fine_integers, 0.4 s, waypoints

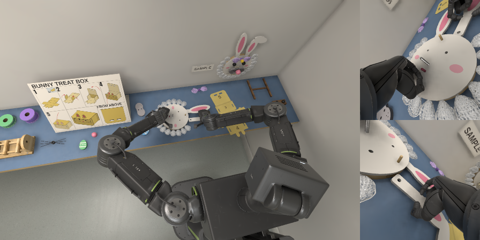R 510 -53 -1, 1 -4 -100, 100 -6 1, 10, tips 16 23 91, 17 54 92, 5 37 53, -8 36 47, -18 35 43. L 552 159 15, 1 0 -100, -85 53 -1, 0, tips 12 -35 89, 17 -41 90, 6 -37 53, -8 -36 47, -18 -35 43. Base. Camera 99 236 1019, 38 -14 -91, -21 -98 7
50990,-5283,-99,22633,21256,-300,988,1619,2304,9056,1699,5358,9169,526,3747,5321,-824,3615,4680,-1839,3504,4259,55205,15949,1493,-15268,27371,-93,0,1200,-3465,8889,1656,-4104,9017,555,-3746,5269,-818,-3583,4719,-1836,-3519,4275,0,0,0

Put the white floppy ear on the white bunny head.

51096,-5017,-191,22663,21234,-304,0,1666,3497,8475,1755,4059,8478,526,3748,5313,-830,3629,4656,-1812,3506,4260,55313,15947,1422,-15274,27373,-71,0,1499,-3962,8685,1757,-3707,8811,555,-3846,5069,-914,-3757,4436,-1836,-3619,4074,9,15,2
